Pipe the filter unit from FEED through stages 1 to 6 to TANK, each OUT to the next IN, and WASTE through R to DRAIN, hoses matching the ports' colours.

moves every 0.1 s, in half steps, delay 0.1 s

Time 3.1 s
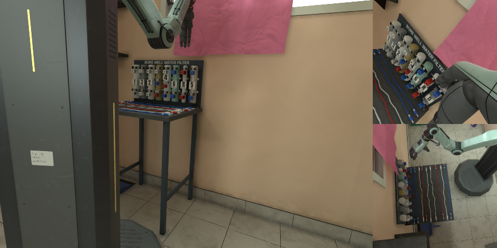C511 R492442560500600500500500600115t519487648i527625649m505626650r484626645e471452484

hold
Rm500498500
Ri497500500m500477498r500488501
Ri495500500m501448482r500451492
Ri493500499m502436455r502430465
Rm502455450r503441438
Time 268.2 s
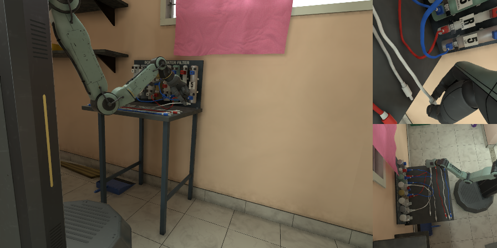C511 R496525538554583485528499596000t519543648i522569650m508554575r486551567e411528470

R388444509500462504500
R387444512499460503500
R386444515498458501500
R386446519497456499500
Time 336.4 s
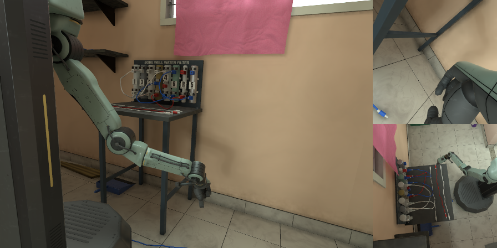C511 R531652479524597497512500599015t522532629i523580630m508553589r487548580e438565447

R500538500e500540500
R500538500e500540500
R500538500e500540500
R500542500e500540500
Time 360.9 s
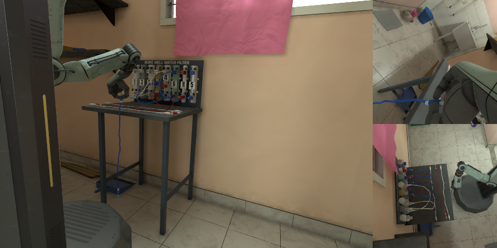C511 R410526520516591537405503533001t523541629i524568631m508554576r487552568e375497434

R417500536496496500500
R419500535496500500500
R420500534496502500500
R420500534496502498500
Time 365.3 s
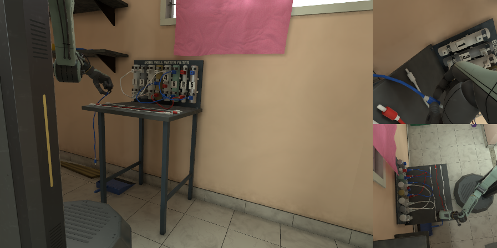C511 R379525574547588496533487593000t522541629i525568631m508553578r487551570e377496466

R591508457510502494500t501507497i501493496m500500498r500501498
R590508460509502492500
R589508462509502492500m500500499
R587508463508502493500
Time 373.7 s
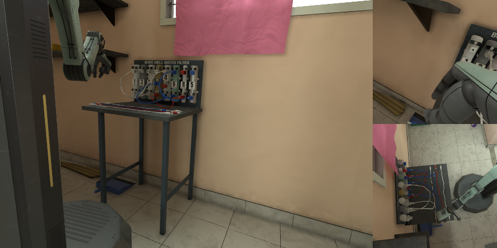C511 R351495589464592513533500594012t520534648i521577649m508553589r487549580e378492481

Ri500499500r500500499
Rt500506499i501494499m500500498r500500498
Rt499500501i499501500m500500501r500500501
hold
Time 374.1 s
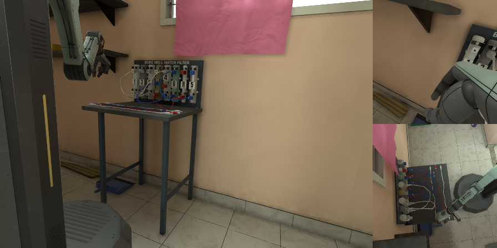C511 R351495589463592514533499594006t520538648i521574649m508552588r487548578e378492481

Ri499504501r500500502
R501500502
hold
hold
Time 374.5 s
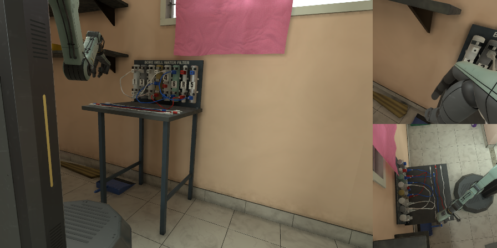C511 R351495589463592514533499594011t519535649i520578650m508552590r487548580e378492481

hold
R500504500
R500512500e500512500
R500526500e500526500
R500538500e500538500
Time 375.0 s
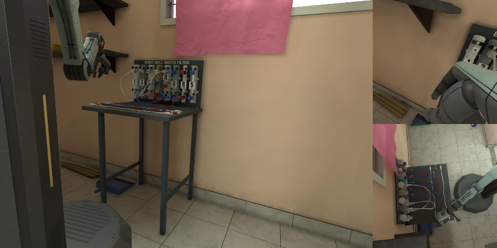C511 R351497589463592514533499594011t519535649i520578650m508552590r487548580e378494480

R500548500e500542496
R500552500e501544495
R499544498e501542497
R499538498e500540500
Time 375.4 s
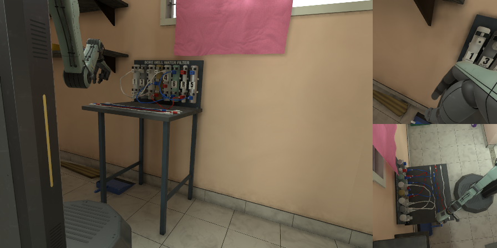C511 R351508589463592514533499594011t519535649i520578650m508552590r487548580e379504480

R500538500e500540500
R500540500e500540500
R500540500e500540500
R500538500e501540502
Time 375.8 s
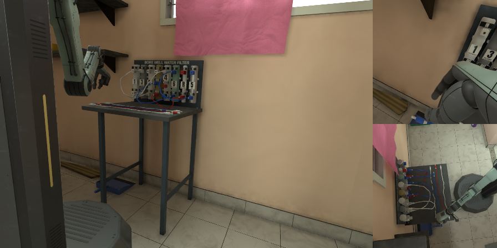C511 R351516589463592514533499594011t519535649i520578650m508552590r487548580e379513480

R500538500e501540502
R500540500e500540500
R502540499e500540500
R502536499e499540503
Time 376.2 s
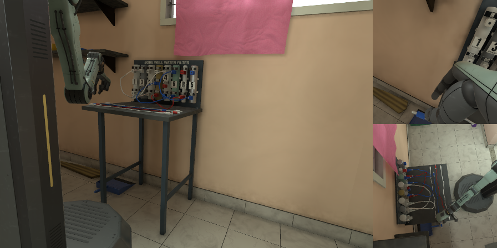C511 R351525589463592514533499594011t519535649i520578650m508552590r487548580e379522480

R500526500e500538507
R500512500
hold
hold
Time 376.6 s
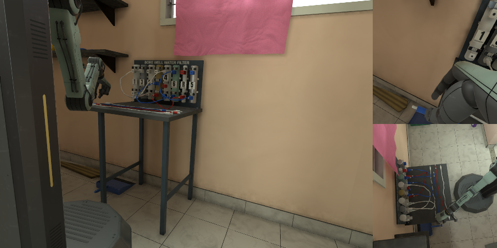C511 R351530589463592514533499594011t519535649i520578650m508552590r487548580e378526481

R500502500
hold
hold
R496518500500502504500
R492544502501504509500
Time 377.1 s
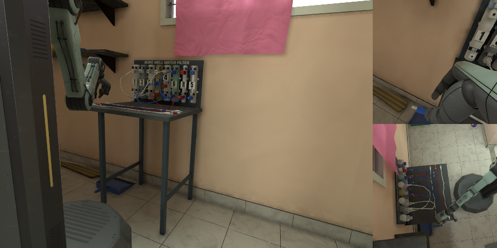C511 R351530589463592514533499594011t519535649i520578650m508552590r487548580e379527480

R490552503501504509500
R488542503501502506500
R488530503
R489526502
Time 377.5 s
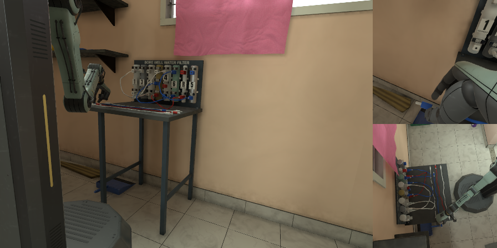C511 R349540590458589515535501594011t519535649i520578650m508552590r487548580e379528475

R492518502
hold
hold
hold
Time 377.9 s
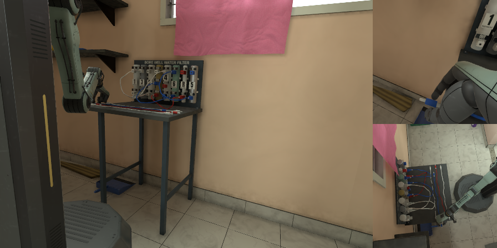C511 R347543590458589515535501594011t519535649i520578650m508552590r487548580e379528475

hold
R503498501501500502500t500503500i500498500
R503498501502498503500t500507500i500495500
Rt500507500i501494500
Rt500507500i501494500
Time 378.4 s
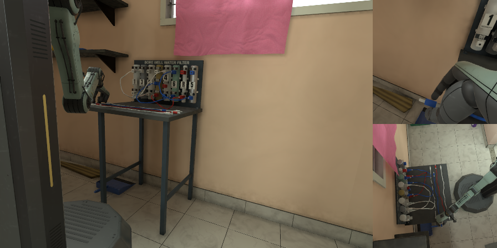C511 R348542590457589516534500594005t519539649i521575651m508552590r487548580e379528474

Rt500506500i501494500
Rt500504499i500496499
Rt501510496i501489496m500500497r500501497
Rt502517493i503483493m500500496r500500496
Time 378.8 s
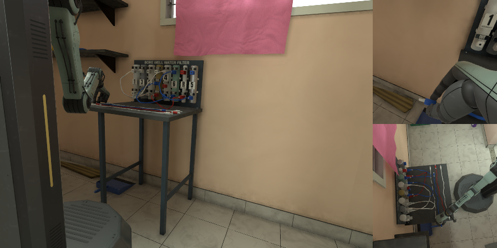C511 R348542591457589516534500594001t519542650i521571651m508552590r487548580e379528474

Rt502520493i503481493
Rm500500496r500500497
Rt503519493m500500496r500500497
Rm500500496r500500497
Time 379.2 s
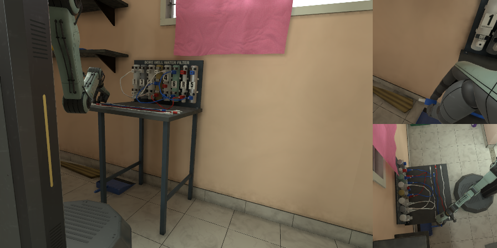C511 R348542591456589516534500594000t519544648i521570650m508553585r487549575e379528474

Rm500500496r500500497
Ri503481493m500500496r500501497
hold
R499498498m500500497r500501497
